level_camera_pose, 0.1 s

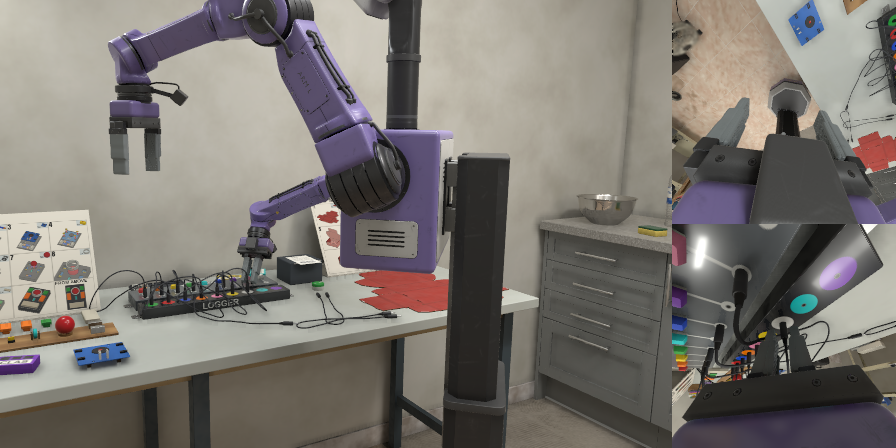R -251 437 1686, -13 84 -53, 97 -1 -26, 19. L -382 74 1135, 0 100 0, 26 0 97, 94. Base. Camera 503, 0 16 99, 100 -1 0
R437609671487584447597499474019 L405519534500600500526500597094 B500500500

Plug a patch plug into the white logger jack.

R438609671
